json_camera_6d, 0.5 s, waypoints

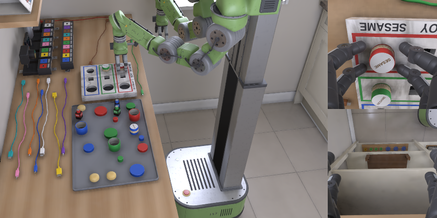R -15 -424 2238, -3 75 66, 17 65 -74, 126, tips 18 -74 147, 18 74 147, -18 74 147, -18 -74 147. L -214 -218 1921, -2 75 66, 18 65 -74, 44, tips 19 30 146, 18 -30 146, -18 -31 146, -18 30 146. Base. Camera 1157, 3 -75 -66
{"right": {"position": [-0.015, -0.424, 2.238], "rotation": [0.984, -0.096, 0.147, 0.174, 0.654, -0.737], "gripper": 0.126, "thumb": [0.018, -0.074, 0.147], "index": [0.018, 0.074, 0.147], "middle": [-0.018, 0.074, 0.147], "ring": [-0.018, -0.074, 0.147]}, "left": {"position": [-0.214, -0.218, 1.921], "rotation": [0.984, -0.101, 0.149, 0.179, 0.652, -0.736], "gripper": 0.044, "thumb": [0.019, 0.030, 0.146], "index": [0.018, -0.030, 0.146], "middle": [-0.018, -0.031, 0.146], "ring": [-0.018, 0.030, 0.146]}, "base": [0.000, 0.000, 0.000]}

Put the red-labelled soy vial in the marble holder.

{"right": {"position": [-0.015, -0.424, 2.239], "rotation": [0.984, -0.095, 0.148, 0.174, 0.655, -0.736], "gripper": 0.126, "thumb": [0.018, -0.074, 0.147], "index": [0.018, 0.074, 0.147], "middle": [-0.018, 0.074, 0.147], "ring": [-0.018, -0.074, 0.147]}, "left": {"position": [-0.217, -0.228, 1.901], "rotation": [0.987, -0.090, 0.136, 0.161, 0.653, -0.740], "gripper": 0.046, "thumb": [0.019, 0.031, 0.146], "index": [0.018, -0.031, 0.146], "middle": [-0.018, -0.031, 0.146], "ring": [-0.018, 0.031, 0.146]}, "base": [0.000, 0.000, 0.000]}
